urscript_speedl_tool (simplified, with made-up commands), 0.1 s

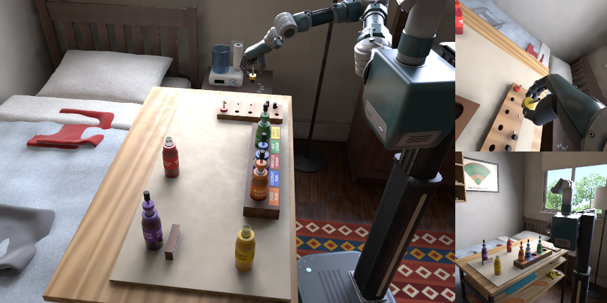R 108 717 1361, 0 100 0, -98 0 20, 23, tips 15 28 124, 23 65 125, 6 66 124, -10 41 58, -21 40 52. Base. Camera 934, 1 63 78, 100 -2 0

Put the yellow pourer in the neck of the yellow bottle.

speedl(in_tool([0.134, -0.017, -0.182, -0.01, 0.00, -0.17]), a=5)
rq_move(234)
set_thumb([0.000, 0.000, 0.000])
set_index([0.000, 0.000, 0.000])
set_middle([0.000, 0.000, 0.000])
set_ring([0.000, 0.000, 0.000])
set_little([0.000, 0.000, 0.000])
set_base([0.000, 0.000, 0.00])
